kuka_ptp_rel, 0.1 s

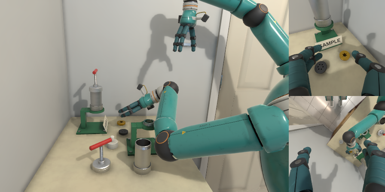R joints 164 35 -113 56 -34 103 138, 478 -10 391, 0 0 -100, 0 100 0, 126, tips 0 -75 146, 12 74 147, -12 74 147. L joints 76 27 -37 94 -3 -101 153, 681 142 93, 77 36 -52, 39 -92 -7, 74, tips 0 47 145, 12 -45 147, -12 -45 147. Torso joints 416. Base. Camera 104 734 400, 60 -75 -27, -77 -63 4

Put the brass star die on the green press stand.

R: PTP_REL {A1 0.02, A2 -0.01, A3 0.00, A4 -0.09, A5 -0.01, A6 0.06, A7 -0.04}
L: PTP_REL {A1 1.76, A2 -2.48, A3 -0.89, A4 -5.95, A5 -0.87, A6 0.62, A7 1.04}
L: GRIP(74.8)
